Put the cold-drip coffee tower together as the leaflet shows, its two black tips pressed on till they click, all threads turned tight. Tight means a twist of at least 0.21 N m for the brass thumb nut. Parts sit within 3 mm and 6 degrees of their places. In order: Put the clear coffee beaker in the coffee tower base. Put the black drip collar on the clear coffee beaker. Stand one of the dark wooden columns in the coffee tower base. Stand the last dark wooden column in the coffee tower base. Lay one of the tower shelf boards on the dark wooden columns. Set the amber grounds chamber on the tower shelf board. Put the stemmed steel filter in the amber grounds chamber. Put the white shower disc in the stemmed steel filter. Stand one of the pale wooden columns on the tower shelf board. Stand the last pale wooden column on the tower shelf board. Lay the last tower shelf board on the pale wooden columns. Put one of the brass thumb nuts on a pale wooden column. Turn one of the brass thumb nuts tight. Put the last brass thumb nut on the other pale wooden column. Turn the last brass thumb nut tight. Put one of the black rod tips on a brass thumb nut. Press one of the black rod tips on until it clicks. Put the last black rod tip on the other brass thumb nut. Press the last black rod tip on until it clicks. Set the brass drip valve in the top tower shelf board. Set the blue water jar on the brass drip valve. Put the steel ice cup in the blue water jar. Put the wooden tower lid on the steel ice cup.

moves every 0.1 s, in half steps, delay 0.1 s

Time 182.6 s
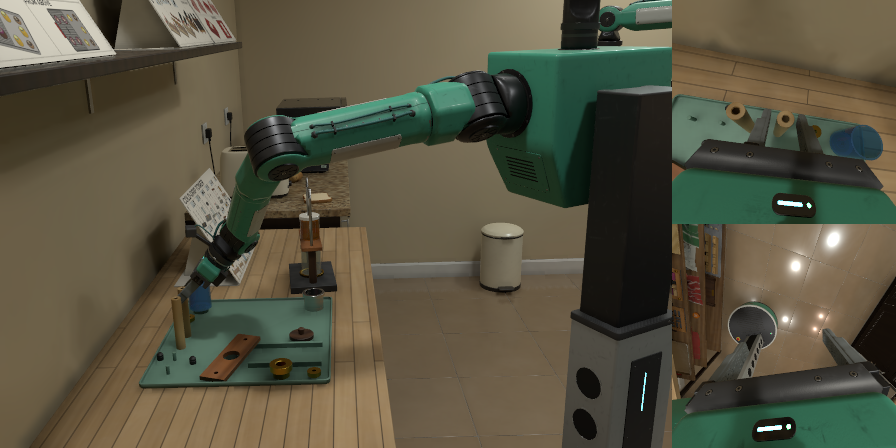C516 R690551721500600499590500544110e764493665 L404648611430571500501501600038e473548547

hold
hold
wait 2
L501494498500500500491
L501488498
L502480500
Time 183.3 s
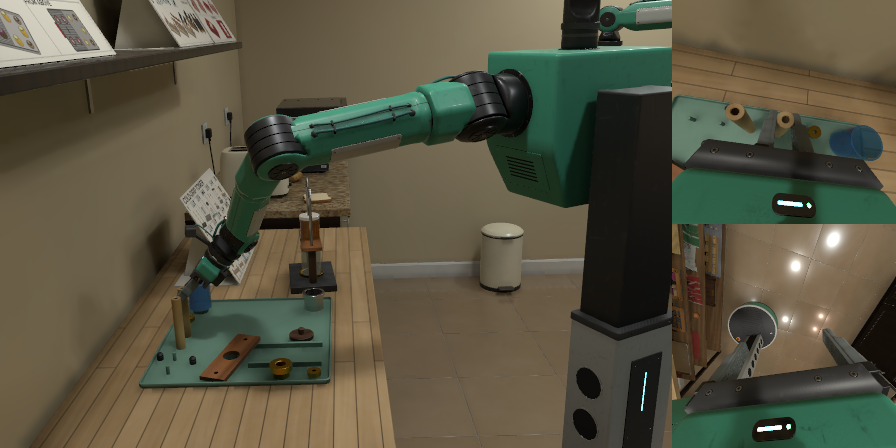C516 R690551721500600499590500544110e764493665 L404648611430571500501501600021e473548547

L504472499
L501466498
L502462500
L505458505
L509456512
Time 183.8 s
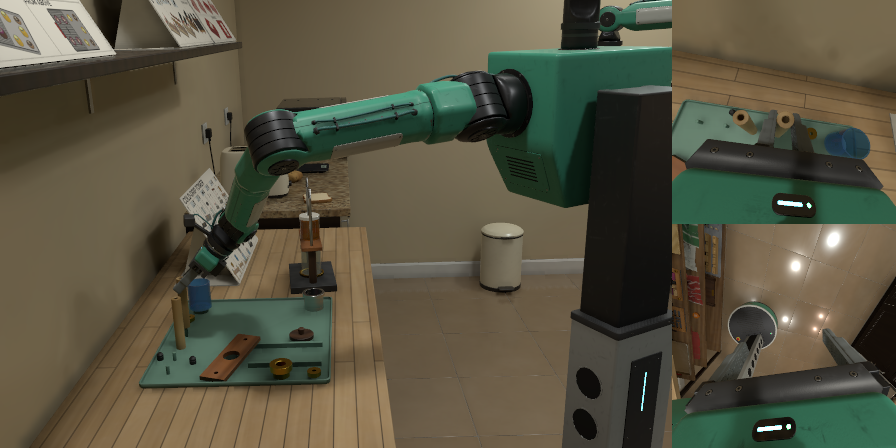C516 R690551721500600499590500544110e764493665 L404641611430571500501501600021e473544544

L517452533
L526450553
L535448572500502500500
L541444587
L544442592500502500500
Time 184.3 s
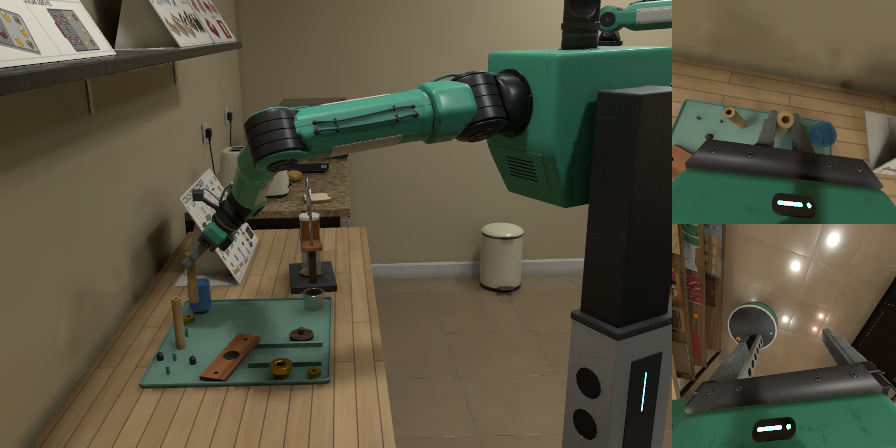C516 R690551721500600499590500544110e764493665 L409628623430571500501501600021e473543545

L547440593
L547438593500504502500
L547440595e488508567
L545440596500502500500e489504571
L545438594500502500500e492504574
